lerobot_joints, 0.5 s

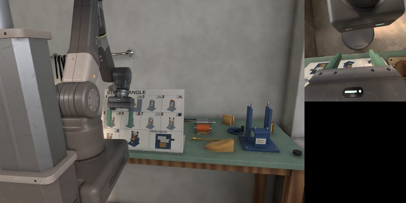R joints 0 34 120 2 50 2, 278 -56 146, -40 3 -91, 6 100 0, 88. Torso joints 512. Base. Camera -516 -351 458, 95 17 -25, 16 -99 -5
{"j1.pos": -0.3, "j2.pos": 33.7, "j3.pos": 120.4, "j4.pos": 2.4, "j5.pos": 49.7, "j6.pos": 1.9, "grip.pos": 80, "t1.pos": 512.0, "forward.pos": 0.0, "left.pos": 0.0, "turn_left.pos": 0.0}

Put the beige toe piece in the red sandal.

{"j1.pos": -0.2, "j2.pos": 33.7, "j3.pos": 120.4, "j4.pos": 2.5, "j5.pos": 49.7, "j6.pos": 1.8, "grip.pos": 80, "t1.pos": 512.0, "forward.pos": -7.8, "left.pos": -147.1, "turn_left.pos": 0.0}
